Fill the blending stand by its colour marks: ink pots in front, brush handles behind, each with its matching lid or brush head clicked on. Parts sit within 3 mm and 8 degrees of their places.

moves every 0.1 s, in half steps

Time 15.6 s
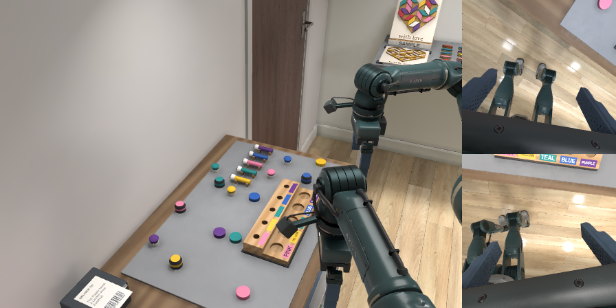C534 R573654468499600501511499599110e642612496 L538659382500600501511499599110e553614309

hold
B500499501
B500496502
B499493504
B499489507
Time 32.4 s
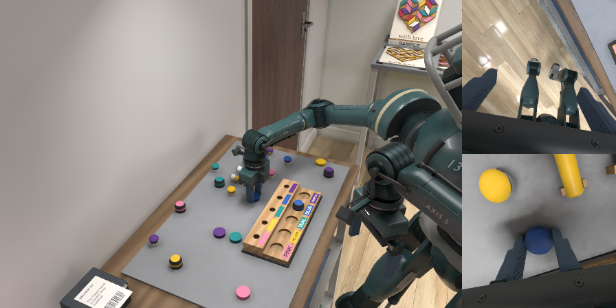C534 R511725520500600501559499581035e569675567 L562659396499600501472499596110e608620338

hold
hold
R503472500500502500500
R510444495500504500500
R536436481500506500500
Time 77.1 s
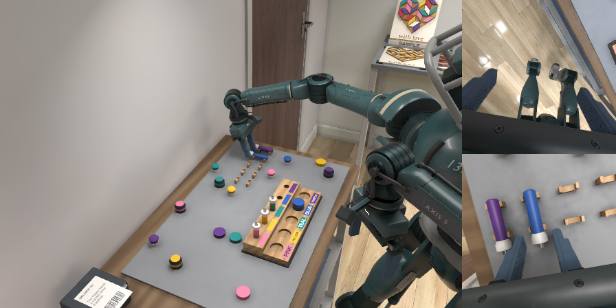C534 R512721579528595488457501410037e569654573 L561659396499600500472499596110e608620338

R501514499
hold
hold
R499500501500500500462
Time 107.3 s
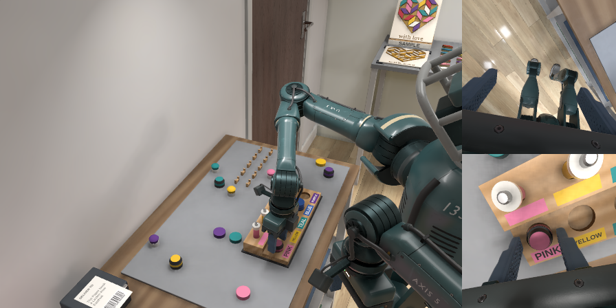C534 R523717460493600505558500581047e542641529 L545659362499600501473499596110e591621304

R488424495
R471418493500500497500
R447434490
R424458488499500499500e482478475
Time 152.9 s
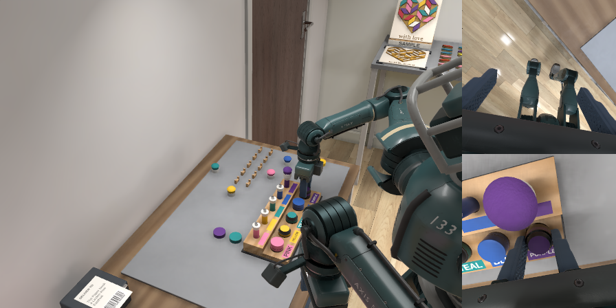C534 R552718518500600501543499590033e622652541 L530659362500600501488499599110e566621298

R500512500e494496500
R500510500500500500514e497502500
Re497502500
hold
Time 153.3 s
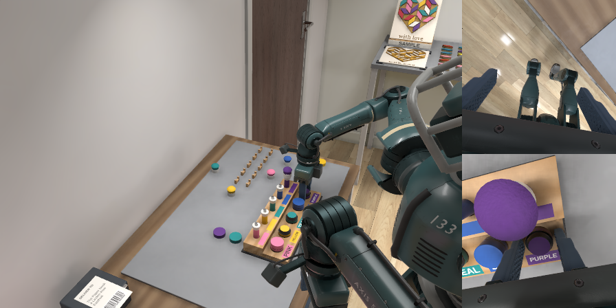C534 R552720518500600501543499590047e622651541 L530659362499600501488499599110e566621298

hold
hold
hold
R500474500
R502450507500502500503
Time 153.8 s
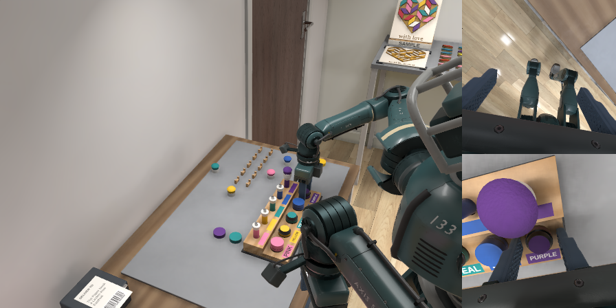C534 R552718518500600501543499590047e622651541 L530659362499600501488499599110e566621298

R514444532500508500500
R527452557500514500500e547510481
R533470574500514500500e550512478
R536488582501514499500e546502480
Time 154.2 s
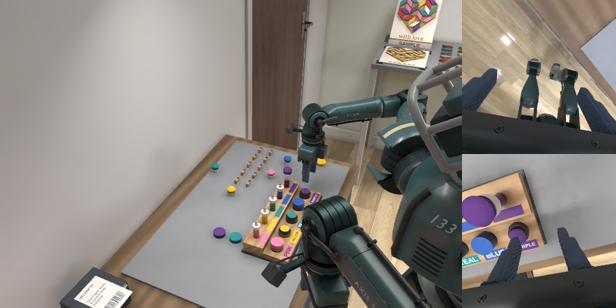C534 R557707529500600501551499586050e632653537 L530658362499600501488499599110e566620298

R539500587501516499500e540502480
R539506587500516500500
R538508586500516500500
R538510586503516500500e522500488
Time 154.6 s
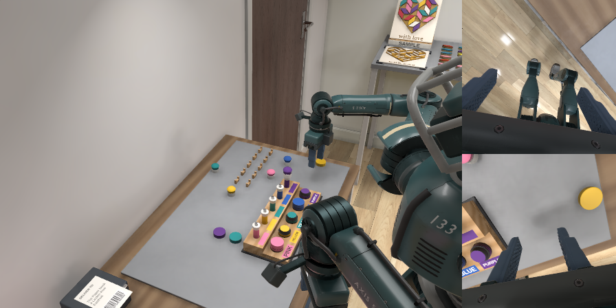C534 R566708548501600500561499579050e639652533 L530659362499600501488499599110e566620298

R536516585503516500500e514508491
R536522579500514500500
R528532561500514500500
R519536542501512499500
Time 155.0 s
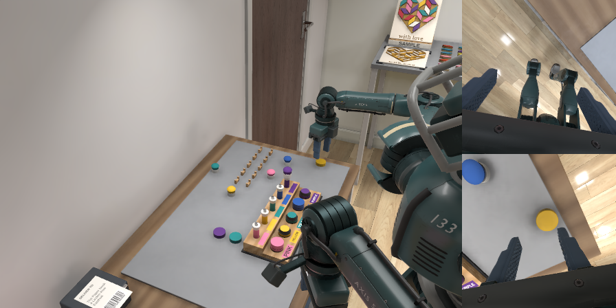C534 R573712563501600500569499573050e641653532 L530658362499600501488499599110e566620298

R508522521503506500500
hold
hold
hold
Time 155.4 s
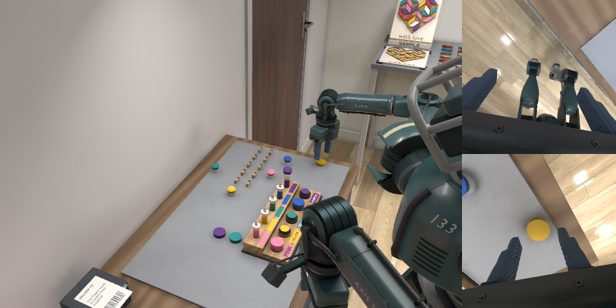C534 R575716567501600501572498570050e641654532 L530659362499600501488499599110e566620298

R499524501
R497544500e496514502
R497540500
R500526500
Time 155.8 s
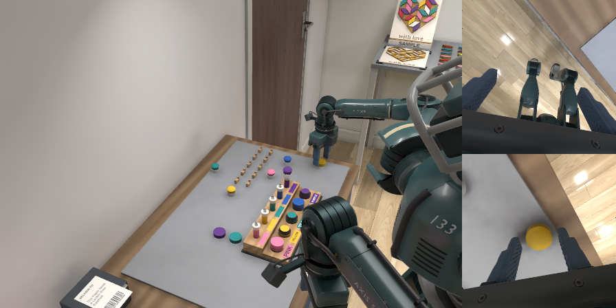C534 R575723567501600502571498570050e640656532 L530659362499600501488499599110e566621298

R501512499
hold
R500500500
R500500500500500500460
R500500500500500500460
R500502500500500500460
hold
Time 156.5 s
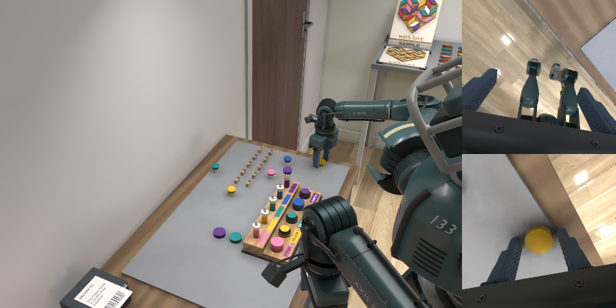C534 R575725567501600502571498570050e640656532 L530659362499600501488499599110e566620298

hold
hold
R500500500500500500460
R500500500500500500490
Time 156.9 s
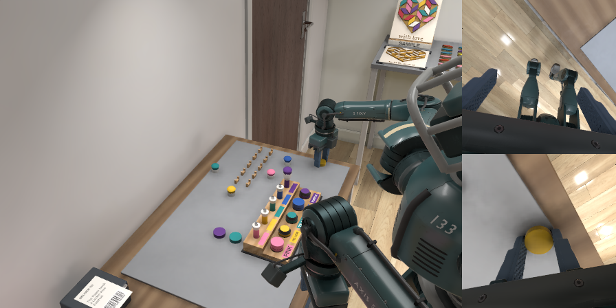C534 R575725567501600502571498570035e640656532 L530659362499600501488499599110e566620298

R500500500500500500490
R500500500500500500490
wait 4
R495472490
R489448476e504490498
R476452449e504494498
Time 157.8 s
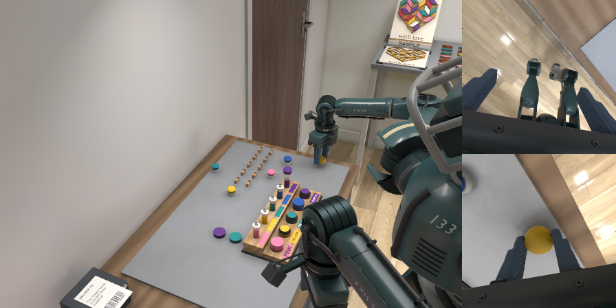C534 R573719565501600502571498570035e641654532 L530659362499600501488499599110e566621298

R464466424e494498503
R458476410e488496508
R456484406e478498512
R456488406e475502515
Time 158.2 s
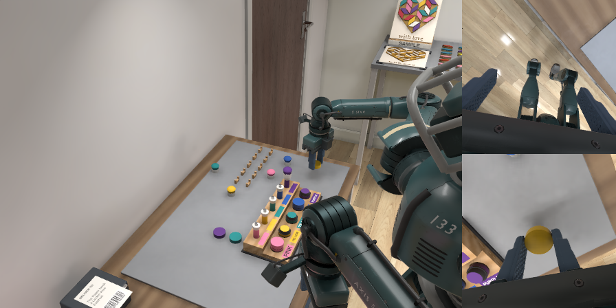C534 R566714549501600502572498570035e638654534 L530659362499600501488499599110e566620298

R456490406e464504519
R456490406e452498523
R455490404e440496527
R456490406e428498526
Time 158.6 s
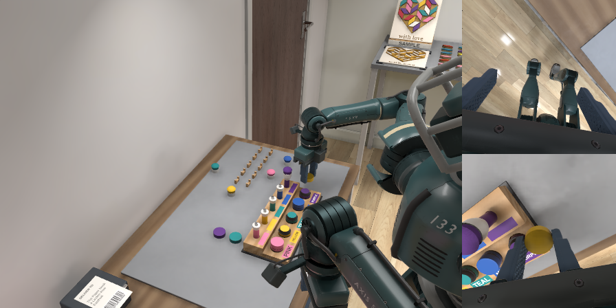C534 R554711525500600502572498570035e628654539 L530659362499600501488499599110e566621298

R456490406e422494526
R456490406e409494523
R456490406
R456490406
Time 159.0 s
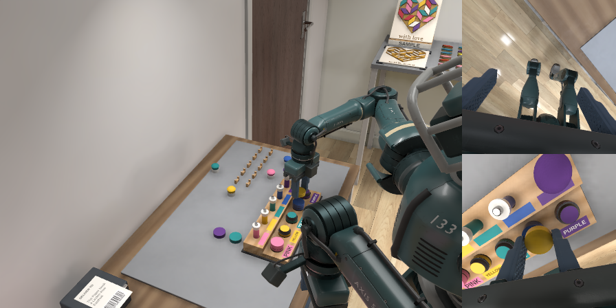C534 R544709504500600502571499570035e607652544 L530658362499600501488499599110e566620298

R456492406
R455496404
R456502409
R465518425
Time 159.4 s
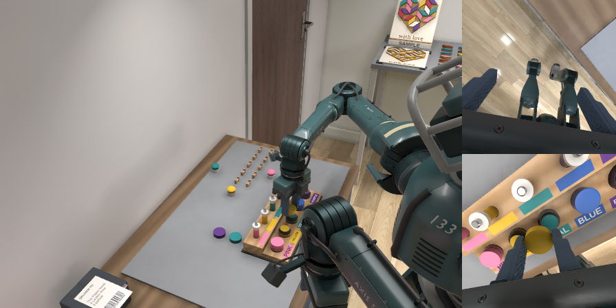C534 R534708482499600502572499570035e579647541 L530659362499600501488499599110e566620298

R476528449
R489520474
hold
R500502500
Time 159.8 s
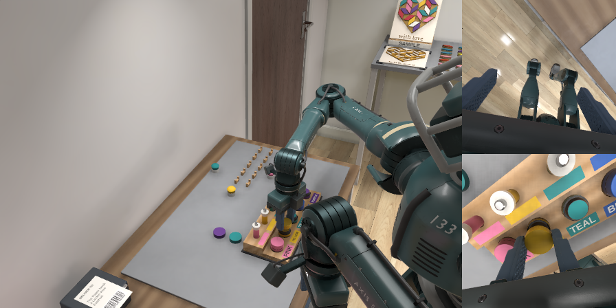C534 R530712475499600501572500570035e570647538 L530659362499600501488499599110e566620298

hold
hold
R500510500
R500520500
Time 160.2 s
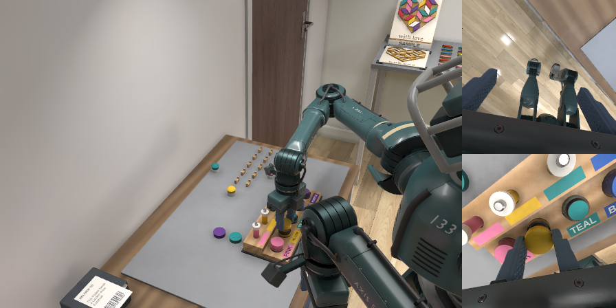C534 R530713475499600501572500570035e570647538 L530659362499600501488499599110e566620298

R499524501
R499524501
R501522501
R501518501
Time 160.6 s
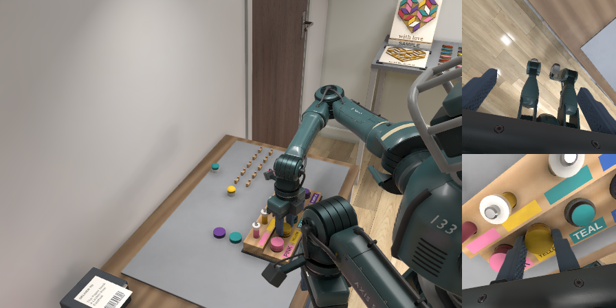C534 R530717475499600502571500570035e569648538 L530658362499600501488499599110e566620298

R503524503
R503530503
R502528504
hold
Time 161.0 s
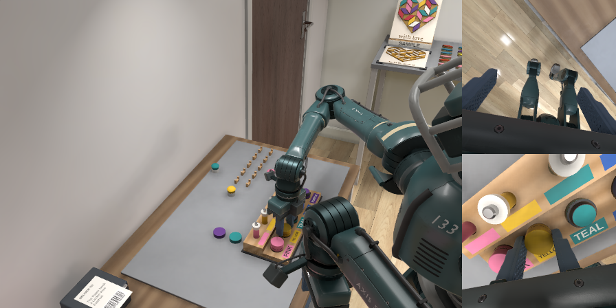C534 R530718475498600501571501570035e569648538 L530659362499600501488499599110e566620298

hold
R501516501
R500506500
R500498500
R500492500
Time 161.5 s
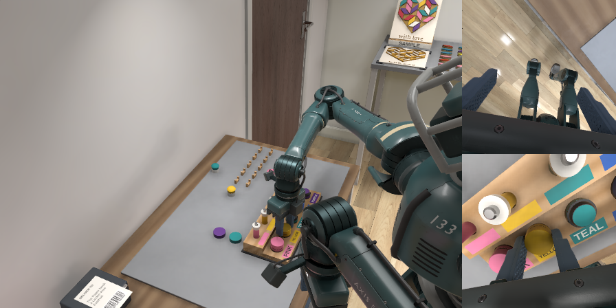C534 R530718475499600501571500570035e569648538 L530659362499600501488499599110e566621298

R500490500
hold
hold
hold
R500506500
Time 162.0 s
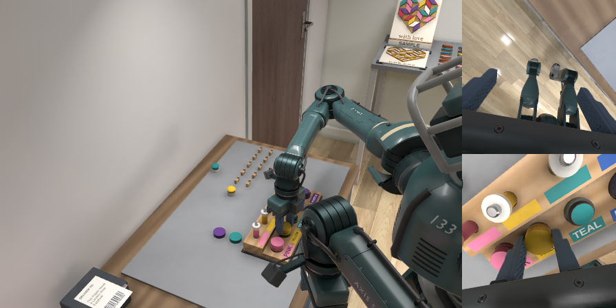C534 R530716475499600501571500570035e569648538 L530658362499600501488499599110e566620298

R500510500500502500513
R500508500
hold
hold
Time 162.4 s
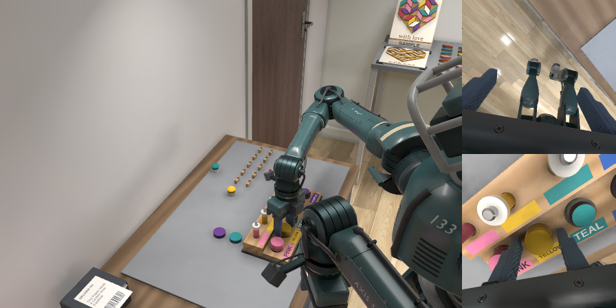C534 R530718475499600501572500569048e569648538 L530659362499600501488499599110e566620298

hold
hold
R500470500
R496436499
R482418499500500500503e497476497
